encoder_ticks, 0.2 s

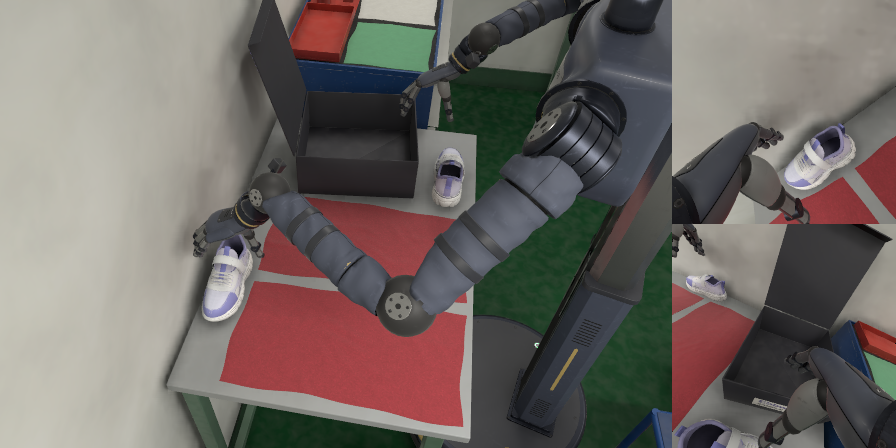R joints 21 76 -51 131 40 -42 57, 399 -224 198, -6 26 -96, 98 21 0, 96, tips 15 -12 123, 21 106 124, 4 106 125, -13 107 122, -28 104 102. L joints 32 41 -30 88 29 -68 36, 617 348 173, 0 0 -100, -97 -22 1, 96, tips 15 12 123, 21 -106 124, 4 -106 125, -13 -107 122, -28 -104 102. Torso joints 841. Base. Camera 105 925 1055, 29 -61 -74, -90 -43 0
2291,2912,1467,3542,2506,1566,2694,96,15,-12,123,21,106,124,4,106,125,-13,107,122,-28,104,102,2408,2517,1711,3048,2373,1271,2456,96,15,12,123,21,-106,124,4,-106,125,-13,-107,122,-28,-104,102,841,0,0,2048

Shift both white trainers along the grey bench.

2177,2971,1450,3542,2382,1695,2770,96,15,-12,123,21,106,124,4,106,125,-13,107,122,-28,104,102,2436,2455,1689,2935,2326,1330,2454,96,15,12,123,21,-106,124,4,-106,125,-13,-107,122,-28,-104,102,841,0,0,2048
